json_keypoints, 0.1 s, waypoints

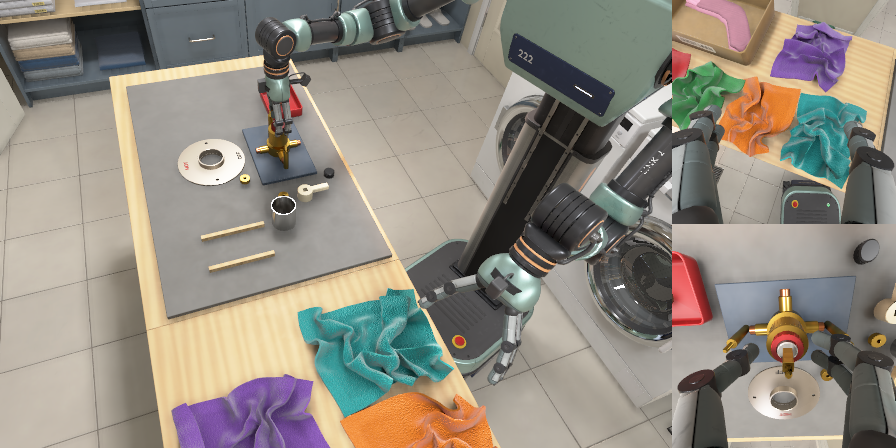R 456 -486 118, 0 0 -100, 30 95 -1, 56, tips 0 -36 146, 12 37 147, -12 38 147. L 603 239 269, 58 0 -82, 0 -100 0, 126, tips 0 75 145, 12 -74 147, -12 -74 147. Base. Camera 994 346 933, -43 -46 -78, -78 62 7
{"right": {"points": [456.7, -485.0, 237.8, 444.9, -521.9, 118.0, 468.0, -449.3, 117.6], "thumb": [0.0, -35.8, 145.7], "index": [11.5, 37.4, 146.6], "middle": [-11.5, 37.6, 146.7]}, "left": {"points": [533.6, 238.3, 366.8, 603.1, 165.5, 268.8, 603.1, 311.6, 269.1], "thumb": [0.0, 75.1, 145.4], "index": [11.5, -74.1, 146.5], "middle": [-11.5, -74.1, 146.5]}, "base": [0.0, 0.0, 0.000]}

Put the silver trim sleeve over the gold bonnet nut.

{"right": {"points": [466.4, -479.8, 259.2, 449.4, -530.3, 139.4, 481.2, -429.6, 139.0], "thumb": [0.0, -51.4, 145.5], "index": [11.5, 51.7, 146.4], "middle": [-11.5, 50.4, 146.6]}, "left": {"points": [534.3, 238.2, 367.4, 603.0, 165.6, 268.7, 602.9, 311.7, 269.2]}, "base": [0.2, 0.0, 0.000]}
